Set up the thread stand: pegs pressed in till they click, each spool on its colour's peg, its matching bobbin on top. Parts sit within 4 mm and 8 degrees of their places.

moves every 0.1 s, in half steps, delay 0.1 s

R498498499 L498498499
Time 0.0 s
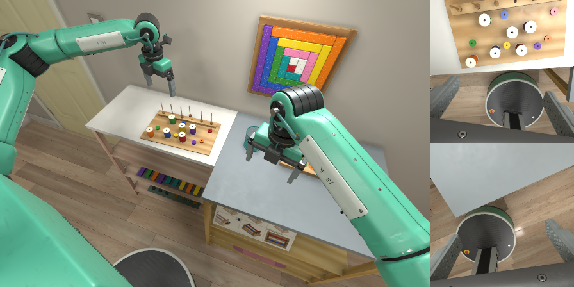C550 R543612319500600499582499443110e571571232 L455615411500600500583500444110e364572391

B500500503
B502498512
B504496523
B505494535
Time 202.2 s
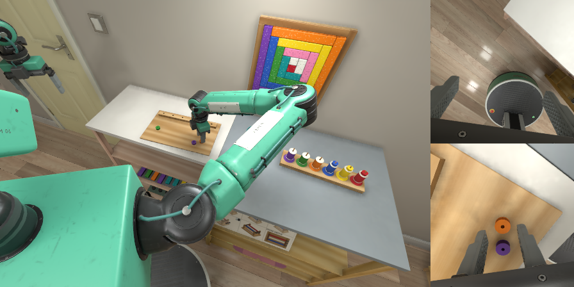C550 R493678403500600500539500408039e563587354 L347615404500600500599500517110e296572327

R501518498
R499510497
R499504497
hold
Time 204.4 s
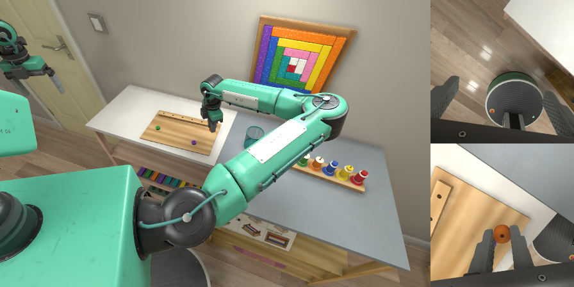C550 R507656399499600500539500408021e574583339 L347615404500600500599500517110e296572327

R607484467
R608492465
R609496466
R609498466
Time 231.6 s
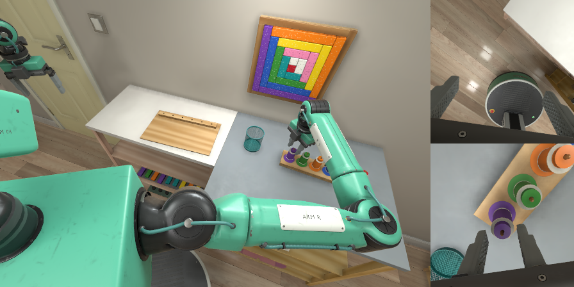C550 R591662375500600500540500408038e591614282 L348615404500600500599500517110e296572327

R507410476
R514420451e500498477
R521440427e499492446
R527458412e497482429
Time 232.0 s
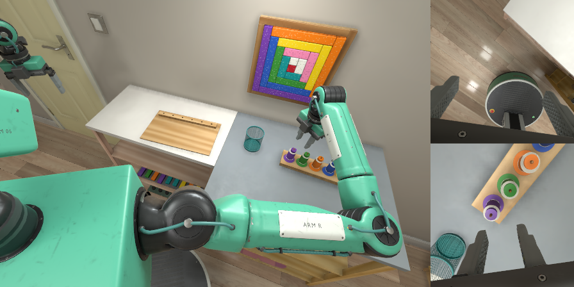C550 R594645368500600500540500408038e591614280 L348615404500600500599500517110e296572327

R530466407e493476420
R530472407e489466418
R527474412e486460420
R523478428e486456432
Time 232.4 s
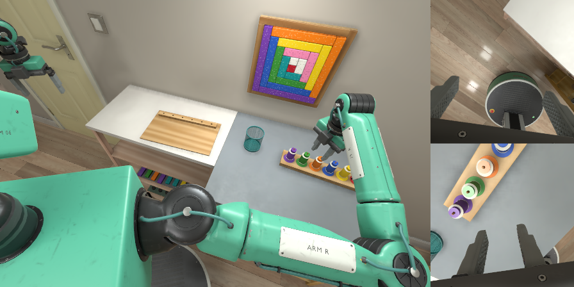C550 R600638348500600500540500408038e589610262 L348615404500600500599500517110e296572327

R515484449e488462452
R507492472
hold
hold
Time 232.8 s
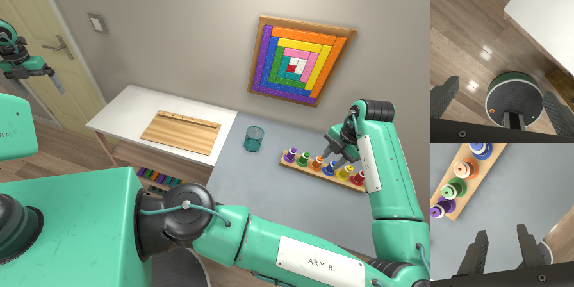C550 R603635339500600500540500408038e586603251 L348615404500600500599500517110e297573328

hold
hold
hold
hold
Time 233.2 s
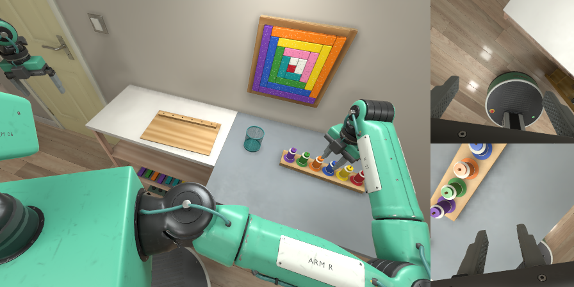C550 R603635339500600500540500408038e586603251 L348615404500600500599500517110e297573328

hold
hold
hold
hold
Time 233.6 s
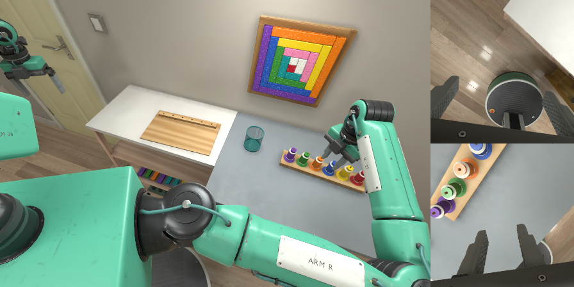C550 R603635339500600500540500408038e586603251 L348615404500600500599500517110e297573328

done
